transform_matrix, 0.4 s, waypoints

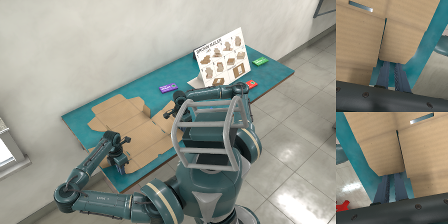R 390 -206 17, -17 -2 -98, 98 -4 -17, 12. L 382 193 16, -17 2 -99, -98 -7 17, 12. Base. Camera -300 463 1128, 54 -44 -71, -63 -78 0
right matrix: 0.040 0.984 -0.172 0.390 0.999 -0.044 -0.020 -0.206 -0.027 -0.171 -0.985 0.017; gripper: 0.012
left matrix: 0.064 -0.984 -0.168 0.382 -0.998 -0.068 0.018 0.193 -0.029 0.166 -0.986 0.016; gripper: 0.012
base: 0.000 0.000 0.000

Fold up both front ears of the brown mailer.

right matrix: -0.005 0.977 -0.214 0.391 0.993 0.030 0.112 -0.205 0.116 -0.212 -0.970 0.018
left matrix: 0.023 -0.976 -0.218 0.384 -0.993 0.002 -0.118 0.191 0.116 0.219 -0.969 0.018
